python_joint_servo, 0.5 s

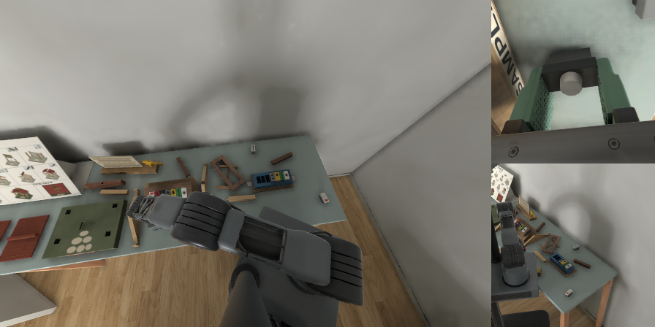R joints -97 66 68 0 47 147, -12 564 34, 0 -1 -100, -77 -64 1, 43. Torso joints 565. Base. Head 24 61. Camera 0 193 775, 45 20 -87, 40 -92 0
arm.servo_j([-1.697, 1.144, 1.180, 0.002, 0.826, 2.573])
arm.gripper.move(0.043)
torso.move(0.565)
base.move(0.000, 0.000, 0.000)
head.move(0.411, 1.058)

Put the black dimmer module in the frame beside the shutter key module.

arm.servo_j([-1.697, 1.062, 1.220, 0.001, 0.868, 2.573])
arm.gripper.move(0.033)
